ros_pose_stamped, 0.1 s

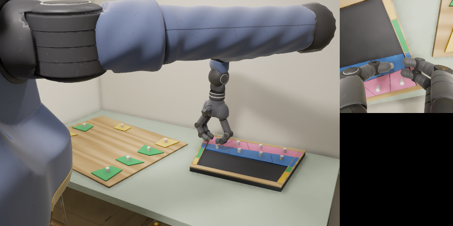R 714 -537 52, 1 4 -100, 64 77 4, 24, tips 0 -24 158, 15 23 160, -15 21 159. Base. Camera -517 -470 600, 94 8 -33, 8 -100 0
pose: {position: {x: 0.7142, y: -0.5370, z: 0.0521}, orientation: {x: -0.341, y: -0.940, z: -0.021, w: 0.002}}
gripper: {position: 0.0238}
thumb: {thumb_x: 0.0000, thumb_y: -0.0241, thumb_z: 0.1584}
index: {index_x: 0.0152, index_y: 0.0230, index_z: 0.1600}
middle: {middle_x: -0.0152, middle_y: 0.0213, middle_z: 0.1594}
base: {forward: 0.0000, left: 0.0000, turn_left: 0.000}

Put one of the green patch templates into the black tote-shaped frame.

pose: {position: {x: 0.6944, y: -0.4818, z: 0.0551}, orientation: {x: -0.374, y: -0.927, z: -0.021, w: 0.002}}
thumb: {thumb_x: 0.0000, thumb_y: -0.0244, thumb_z: 0.1584}
index: {index_x: 0.0152, index_y: 0.0230, index_z: 0.1599}
middle: {middle_x: -0.0152, middle_y: 0.0221, middle_z: 0.1602}
